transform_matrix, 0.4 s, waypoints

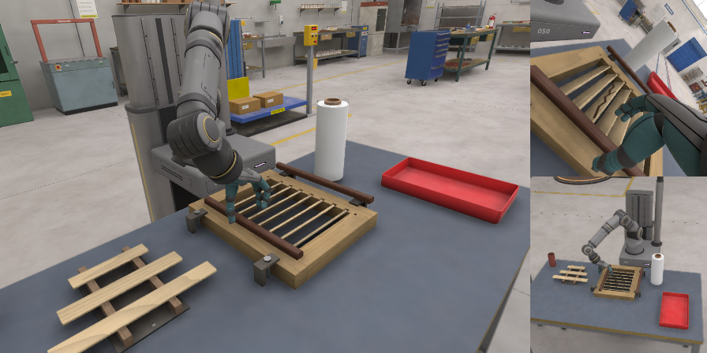R 419 -144 72, 0 0 -100, -1 100 0, 66, tips 12 1 104, 20 79 105, 5 79 105. Base. Camera 859 -496 420, -66 61 -44, 69 72 -3
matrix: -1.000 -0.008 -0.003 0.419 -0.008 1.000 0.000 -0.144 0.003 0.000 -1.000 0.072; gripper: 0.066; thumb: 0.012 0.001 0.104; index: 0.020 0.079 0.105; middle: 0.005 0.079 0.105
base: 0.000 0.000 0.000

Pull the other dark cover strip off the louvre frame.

matrix: -1.000 -0.001 0.001 0.418 -0.001 1.000 0.003 -0.143 -0.001 0.003 -1.000 0.047; gripper: 0.028; thumb: 0.012 0.020 0.104; index: 0.020 0.060 0.105; middle: 0.005 0.059 0.105
